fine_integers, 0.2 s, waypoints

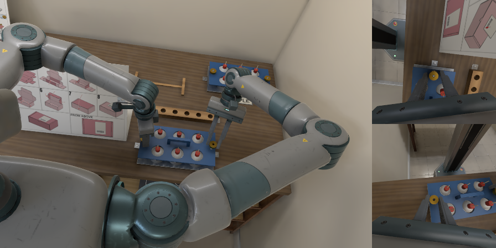R 446 -413 87, -48 14 -87, 27 96 0, 29. L 446 -158 66, 0 0 -100, 97 26 0, 40. Base. Camera -47 -239 950, 55 -6 -84, 6 -99 12
44596,-41284,8736,-3572,-25981,-964,2867,44614,-15752,6561,-19115,-24922,-40,3994,0,0,0

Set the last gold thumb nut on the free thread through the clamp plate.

44562,-41263,8108,-3571,-25983,-966,1878,44607,-15765,6563,-19117,-24924,-38,3994,2,-3,1
